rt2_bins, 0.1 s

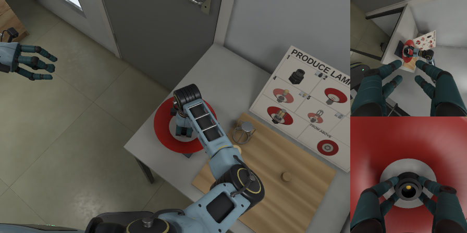R 467 -319 76, -1 0 -100, -98 18 1, 36, tips 19 -27 130, 19 26 131, -19 27 131, -19 -26 131. L 560 80 335, -5 -86 -51, -1 -51 86, 26, tips 18 21 131, 19 -21 131, -19 -21 131, -19 21 131. Base. Camera 113 -276 981, 40 -1 -92, -3 -100 -1

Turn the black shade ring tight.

0 128 128 128 127 128 90 206 128 128 128 128 128 128 128 128 128 128 128 128 128 128 128 128 128 128 197 128 128 128 128 128 128 128 128 128 128 128 128 128 128 128
